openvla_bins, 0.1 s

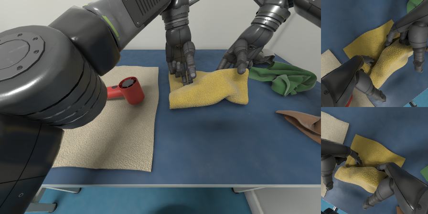R 191 -85 329, -39 92 -8, -5 6 100, 96, tips 15 -13 123, 24 107 124, 7 112 124, -10 40 66, -22 39 60. L 86 -75 326, 17 98 -8, -16 -5 -99, 96, tips 15 12 123, 24 -112 121, 7 -106 125, -10 -40 66, -21 -39 60. Base. Head 0 20. Camera 1035, 0 -66 -75

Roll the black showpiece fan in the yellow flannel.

128 126 128 135 129 127 255 128 128 128 128 128 128 128 127 129 128 128 128 128 128 128 129 126 128 135 128 128 255 128 128 128 128 129 128 128 128 128 128 128 128 128 128 128 128 128 128 128 128
